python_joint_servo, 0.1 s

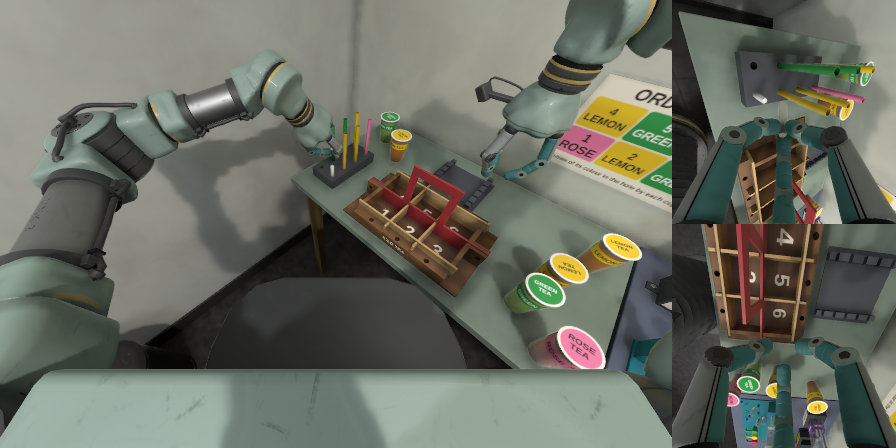R joints 125 56 -112 106 -107 113 -100, 449 -321 216, 0 1 -100, 34 -94 -1, 30, tips 0 -23 147, 20 12 146, -20 11 147. L joints 88 26 -80 95 -129 80 34, 610 10 145, 41 -39 -82, 86 -14 49, 6, tips 0 10 146, 11 -7 146, -10 -6 146. Torso joints 244. Base. Head 0 54. Camera 99 -1 510, 58 0 -81, 0 -100 0
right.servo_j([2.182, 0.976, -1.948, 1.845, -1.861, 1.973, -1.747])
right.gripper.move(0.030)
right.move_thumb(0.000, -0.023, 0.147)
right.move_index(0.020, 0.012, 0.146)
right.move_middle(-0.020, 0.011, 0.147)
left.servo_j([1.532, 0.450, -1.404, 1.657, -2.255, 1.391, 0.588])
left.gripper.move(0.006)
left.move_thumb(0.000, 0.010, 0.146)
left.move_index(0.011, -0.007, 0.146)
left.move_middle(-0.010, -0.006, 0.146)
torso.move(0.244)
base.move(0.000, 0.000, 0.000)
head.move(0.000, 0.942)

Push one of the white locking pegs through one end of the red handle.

right.servo_j([2.178, 0.973, -1.947, 1.842, -1.861, 1.971, -1.746])
right.gripper.move(0.026)
right.move_thumb(0.000, -0.019, 0.147)
right.move_index(0.017, 0.010, 0.146)
right.move_middle(-0.016, 0.009, 0.147)
left.servo_j([1.499, 0.488, -1.422, 1.793, -2.370, 1.301, 0.581])
left.gripper.move(0.000)
left.move_thumb(0.000, 0.002, 0.142)
left.move_index(0.001, -0.001, 0.141)
left.move_middle(-0.001, -0.001, 0.141)
